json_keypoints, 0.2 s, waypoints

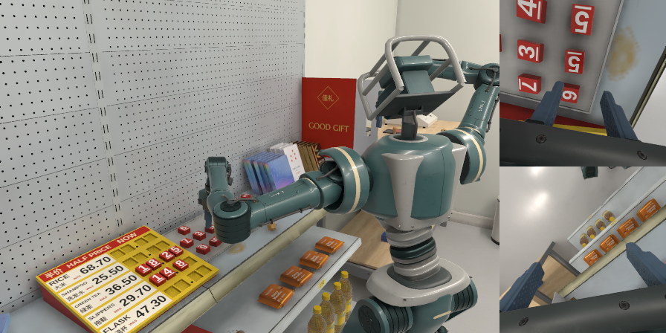R 347 -231 1262, 0 0 -100, 0 100 0, 110. L 314 488 1004, 8 6 -100, -86 -50 -10, 50. Base. Camera -777 798 1561, 89 -35 -30, -38 -92 -4
{"right": {"points": [346.8, -230.5, 1381.9, 346.8, -295.6, 1261.9, 347.1, -165.6, 1261.9]}, "left": {"points": [304.5, 481.7, 1123.1, 284.1, 471.1, 1000.3, 344.3, 505.7, 1007.1]}, "base": [0.0, 0.0, 0.000]}

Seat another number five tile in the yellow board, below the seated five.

{"right": {"points": [347.1, -230.6, 1381.8, 347.1, -295.6, 1261.8, 347.3, -165.6, 1261.8]}, "left": {"points": [350.8, 431.3, 1118.5, 327.0, 417.5, 996.6, 387.5, 451.8, 1000.9]}, "base": [-0.1, -0.1, 0.000]}
